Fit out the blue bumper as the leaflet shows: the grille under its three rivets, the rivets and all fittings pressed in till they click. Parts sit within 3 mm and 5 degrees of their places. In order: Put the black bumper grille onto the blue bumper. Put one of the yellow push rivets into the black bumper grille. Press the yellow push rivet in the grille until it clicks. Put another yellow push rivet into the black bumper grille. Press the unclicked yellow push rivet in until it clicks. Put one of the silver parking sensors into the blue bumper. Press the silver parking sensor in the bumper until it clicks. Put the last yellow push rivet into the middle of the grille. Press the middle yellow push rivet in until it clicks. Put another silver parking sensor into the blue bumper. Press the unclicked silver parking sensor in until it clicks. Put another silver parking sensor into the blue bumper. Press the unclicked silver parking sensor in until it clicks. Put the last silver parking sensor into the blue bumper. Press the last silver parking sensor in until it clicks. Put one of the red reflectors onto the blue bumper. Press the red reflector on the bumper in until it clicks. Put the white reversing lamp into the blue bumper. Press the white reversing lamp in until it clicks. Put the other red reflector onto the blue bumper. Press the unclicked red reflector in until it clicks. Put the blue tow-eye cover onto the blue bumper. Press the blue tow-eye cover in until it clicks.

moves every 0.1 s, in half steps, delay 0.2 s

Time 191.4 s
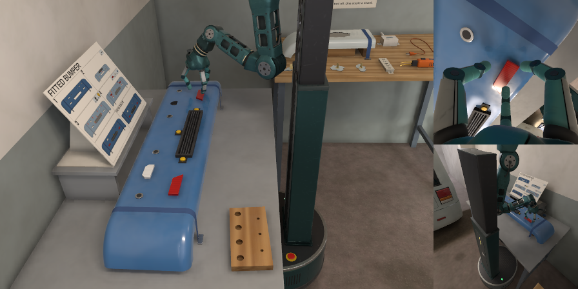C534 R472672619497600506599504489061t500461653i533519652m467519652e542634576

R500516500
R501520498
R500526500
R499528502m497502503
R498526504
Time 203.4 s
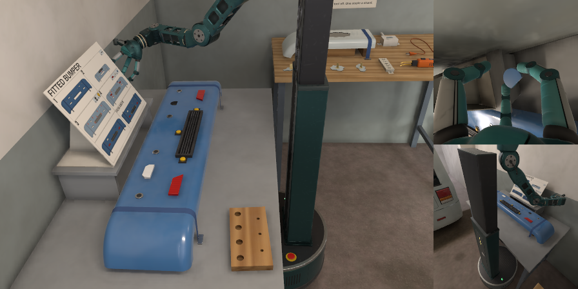C534 R390659624451579463564561547052t500461653i528516654m473516654e484614616

B465500500
B453500500
B449500500
B453500499
B463500499
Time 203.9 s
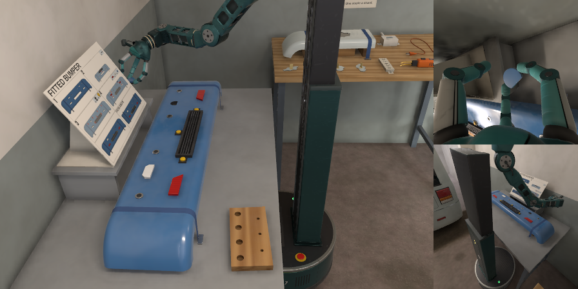C534 R403659623452580463564560547052t500461653i528516654m473516654e497614615

R488508501501500498500 B478500500
hold
hold
hold
hold
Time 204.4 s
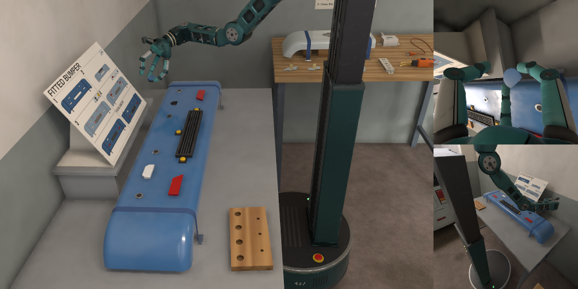C534 R421658621451579464564561548052t500461653i528516654m473516654e514614614

hold
hold
hold
hold
R498500499500502500500
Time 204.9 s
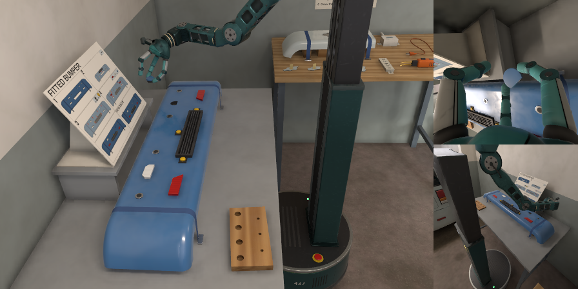C534 R421658621451580464564561548052t500461653i528516654m473516654e513614614

R502496496504504500500
R507494494509508500500
R508496491513516501500
R512500483515526500500
R516504479519534502500
